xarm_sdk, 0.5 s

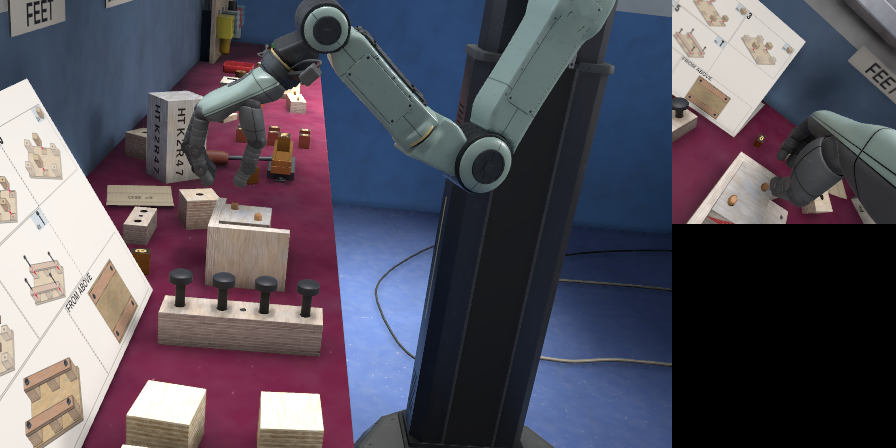R 226 -550 150, 0 0 -100, -1 -100 0, 28, tips 19 33 148, 27 79 150, 5 80 149, -16 80 146. Base. Camera 1261 -464 478, -93 8 -35, 4 99 11
arm.set_servo_cartesian([226.0, -550.3, 150.3, 179.9, 0.1, -0.5])
arm.set_gripper_position(204)
arm.move_thumb(19.3, 32.8, 148.4)
arm.move_index(27.1, 79.4, 149.9)
arm.move_middle(4.8, 79.7, 149.5)
arm.move_ring(-16.3, 80.5, 145.6)
base.move(0.0, 0.0, 0.0)

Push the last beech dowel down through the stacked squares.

arm.set_servo_cartesian([215.2, -479.7, 173.9, 180.0, 0.2, -0.5])
arm.set_gripper_position(367)
arm.move_thumb(19.2, 21.5, 148.5)
arm.move_index(27.1, 90.5, 149.9)
arm.move_middle(4.8, 89.7, 149.5)
arm.move_ring(-16.3, 90.5, 145.6)
